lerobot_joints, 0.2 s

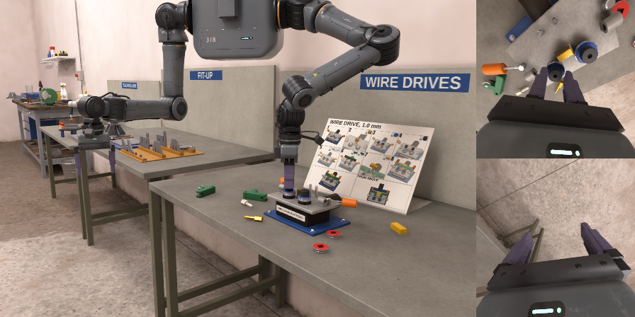R joints -2 0 17 102 10 -98 113, 407 -367 137, 4 1 -100, 65 -76 2, 94. L joints 54 54 -96 111 -62 -32 57, 317 259 117, 1 0 -100, 99 13 1, 33. Torso joints 633. Base. Camera 1463 452 442, -93 -29 -21, -29 96 -1
{"right_j1.pos": -2.0, "right_j2.pos": -0.4, "right_j3.pos": 16.5, "right_j4.pos": 101.7, "right_j5.pos": 10.1, "right_j6.pos": -97.8, "right_j7.pos": 112.7, "right_grip.pos": 100, "left_j1.pos": 54.2, "left_j2.pos": 54.4, "left_j3.pos": -96.3, "left_j4.pos": 111.0, "left_j5.pos": -61.7, "left_j6.pos": -31.5, "left_j7.pos": 57.3, "left_grip.pos": 36, "t1.pos": 633.2, "forward.pos": 0.0, "left.pos": 0.0, "turn_left.pos": 0.0}

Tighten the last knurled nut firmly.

{"right_j1.pos": -2.0, "right_j2.pos": -0.3, "right_j3.pos": 16.5, "right_j4.pos": 101.7, "right_j5.pos": 10.1, "right_j6.pos": -97.9, "right_j7.pos": 112.7, "right_grip.pos": 100, "left_j1.pos": 51.2, "left_j2.pos": 54.4, "left_j3.pos": -92.3, "left_j4.pos": 110.7, "left_j5.pos": -63.6, "left_j6.pos": -32.4, "left_j7.pos": 84.7, "left_grip.pos": 36, "t1.pos": 633.1, "forward.pos": 0.1, "left.pos": -0.3, "turn_left.pos": 0.0}
